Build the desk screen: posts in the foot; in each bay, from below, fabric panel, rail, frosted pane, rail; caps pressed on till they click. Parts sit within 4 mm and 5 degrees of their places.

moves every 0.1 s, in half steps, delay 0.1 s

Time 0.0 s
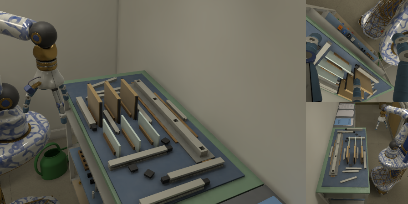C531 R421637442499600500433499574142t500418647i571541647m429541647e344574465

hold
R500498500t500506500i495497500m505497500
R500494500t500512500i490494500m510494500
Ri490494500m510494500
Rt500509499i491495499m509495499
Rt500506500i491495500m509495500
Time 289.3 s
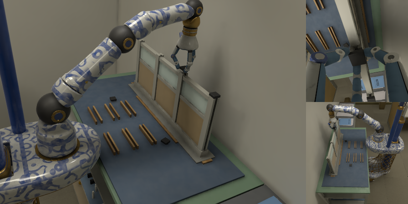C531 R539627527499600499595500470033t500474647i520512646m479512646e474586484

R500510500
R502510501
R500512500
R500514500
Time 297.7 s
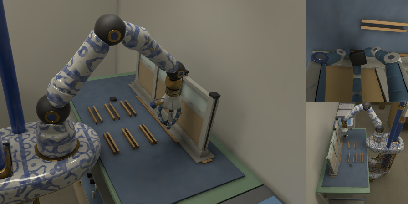C531 R526676493500600500497500600033t500476647i520512647m478513646e467571461

R502392501
R503394499
R505396498499502502500
R515400497499506502500
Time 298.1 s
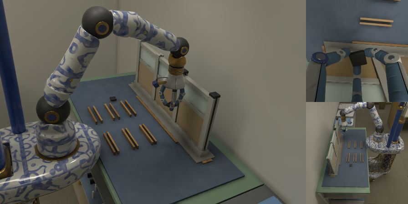C531 R527652493500600500497500600033t500476646i520513646m478513646e458566458

R526406494500510500500
R542414489500514500500
R557424483503520499500
R569440480503524499500
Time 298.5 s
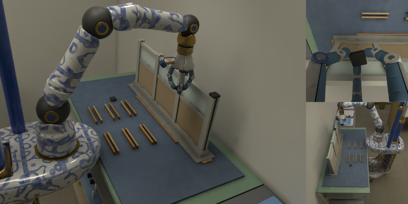C531 R534632491500600500506500600033t500476646i520513646m478513646e458566458

R575452479501528498500
R569466480501526498500
R557478483501520498500
R541488488500514496500
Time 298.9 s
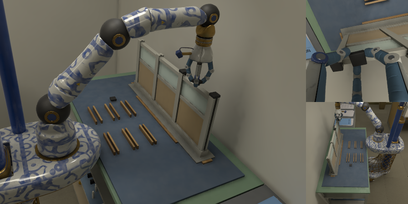C531 R549622487501600502525498597033t500476646i520513646m478513646e471574460

R526494494499510497500
R513498498t500510496i489492495m510494496
Rt500508497i491493496m508495497
R501500498
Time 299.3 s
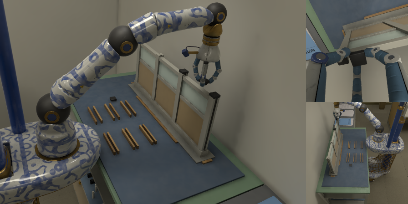C531 R554620486502600501530498595033t500476646i520513646m478513646e477580461

hold
hold
B500503500
B500509500
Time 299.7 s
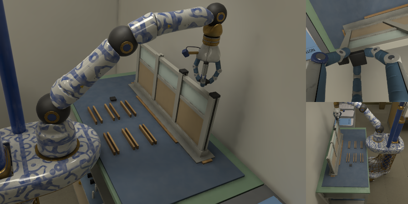C531 R554620486502600501530498595033t500476646i520513647m477513646e477580461

B500516500
B500523500
B500529500
B500534500
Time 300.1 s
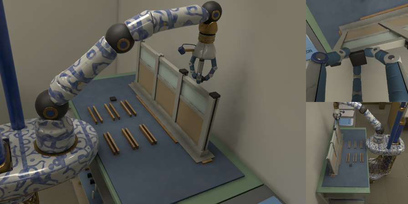C531 R550620493502600501530498595033t500476646i520513647m477513646e474580467

B500539501
B500544501
B500548500
B500550500
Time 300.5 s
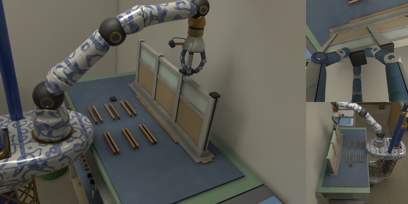C531 R541620510502600501530498595033t500476646i520513647m477513646e466580483

B500552500
B500554500
B500555501
B499554501
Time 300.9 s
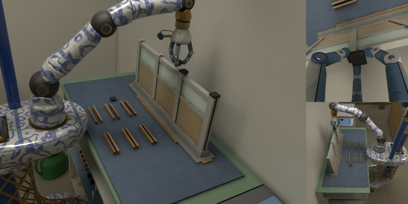C531 R531620531503600501530498595033t500476646i520513647m477513646e456580503

B499552500
B500550500
B500548500
B500544500
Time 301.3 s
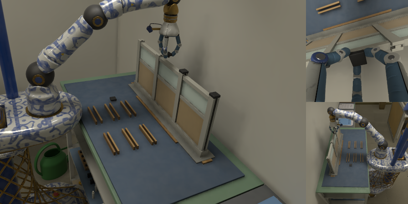C531 R520620551503600501530498595033t500476646i520513647m477513646e445580524

B500539501
B500534501
B500529500
B500523500
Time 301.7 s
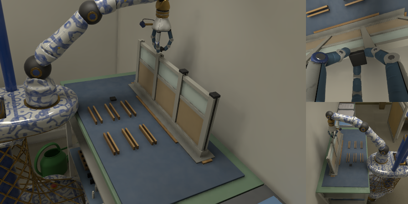C531 R512620566503600501530498595033t500476646i520513647m477513646e437580540

B500516500
B500510500
hold
hold
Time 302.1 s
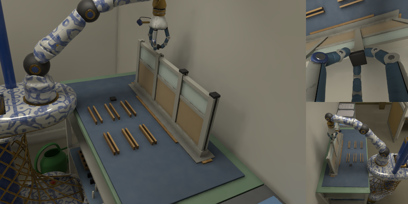C531 R509620572503600501530498595033t500476646i520513647m477513646e433580547

hold
hold
R504502505
R511506506
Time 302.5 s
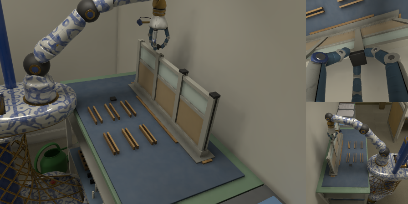C531 R509620572503600501530498595033t500476646i520513647m477513646e433580547

R516508509
R515508510
R513508509501500498500
R512508507
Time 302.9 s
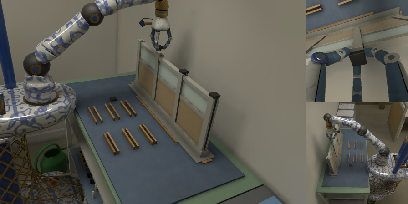C531 R512622574502600501530498595033t500476646i520513647m477513646e437584549

R507502504
hold
hold
hold
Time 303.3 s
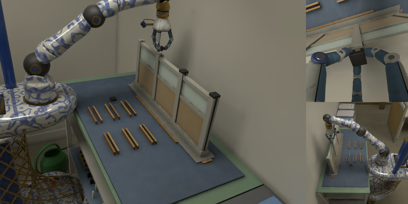C531 R514623574503600501530498595033t500476646i520513647m477513646e438586550

hold
hold
R501498503
hold
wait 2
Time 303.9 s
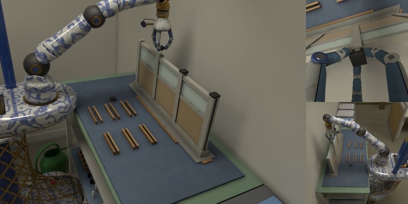C531 R514623575503600502530498595033t500476646i520513647m477513646e439586550

R500512500498500504500
R501522498497500505500
R503522499497500505500
R500516500
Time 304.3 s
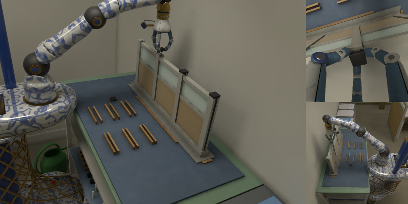C531 R514625575501600500530499595033t500476646i520513647m477513646e440587550

R499512502
R498510499
R500510500
R500512500
